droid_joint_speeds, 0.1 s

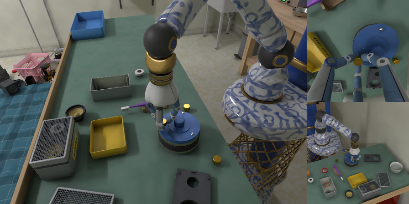R joints 29 34 54 94 -29 67 -87, 529 78 976, 0 2 -100, -48 88 2, 19, tips 0 -17 146, 15 8 147, -15 9 146. Torso joints 497. Base. Camera 684 469 1413, -24 -72 -65, -94 35 -4

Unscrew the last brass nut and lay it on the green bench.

[0.22, 0.19, 0.46, 0.04, -0.38, 0.15, -1.81, 0.97, 0.000, 0.000, 0.000, 0.000, 0.000, 0.000, 0.000, 0.000, 0.000, -0.001, 0.000, 0.000, 0.00]
